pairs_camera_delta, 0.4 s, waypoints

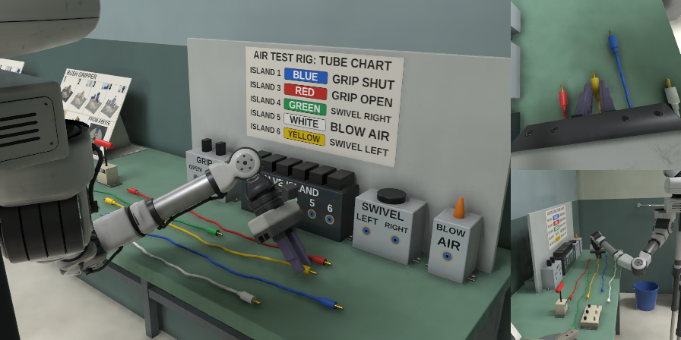R 89 184 970, 48 87 -11, -62 25 -74, 13. Base. Camera 521, -1 -95 -33

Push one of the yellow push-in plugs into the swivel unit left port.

position x=+13 y=-66 z=-12 rotation rx=-0.2 ry=-22.1 rz=-7.9 grip=-13
